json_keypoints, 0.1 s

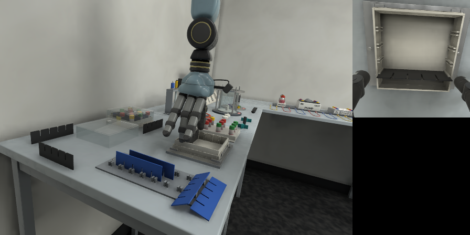R 553 46 62, -1 1 -100, -1 100 1, 136, tips 0 -79 178, 30 123 158, 0 81 179, -30 123 158. Camera 352 608 235, 41 -88 -23, -89 -44 9
{"arm": {"points": [554.7, 44.6, 181.8, 554.4, -32.4, 61.2, 552.4, 123.6, 62.4], "thumb": [0.0, -78.8, 177.8], "index": [30.3, 123.4, 158.2], "middle": [0.0, 80.5, 178.5], "ring": [-30.3, 123.4, 158.2]}}

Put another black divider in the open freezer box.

{"arm": {"points": [566.3, 61.3, 201.7, 562.6, -17.1, 81.1, 567.5, 141.7, 82.3], "thumb": [0.0, -82.1, 176.2], "index": [30.3, 125.3, 156.4], "middle": [0.0, 80.6, 178.1], "ring": [-30.3, 125.3, 156.4]}}
